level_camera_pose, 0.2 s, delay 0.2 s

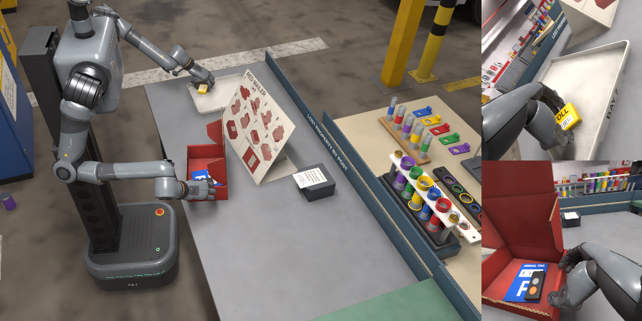R -157 1264 1099, -5 77 64, 100 8 -2, 51, tips 20 14 124, 27 80 124, 6 82 125, -16 84 121. L -191 1331 1819, 5 99 16, -98 2 18, 39, tips 17 -18 123, 26 -73 125, 6 -73 124, -15 -72 121. Base. Camera 1353, 0 71 70, 100 0 0
R461816525495577564600508498051t500500500i500500500m500500500r500500500 L452833705505599516402502518039t500500500i500500500m500500500r500500500 B500500500

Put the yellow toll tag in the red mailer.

R460817525495577563600508498054t498498500i500502500m500499500 L452823705505599516402502518025t501489499i499507499m500502500r500501500
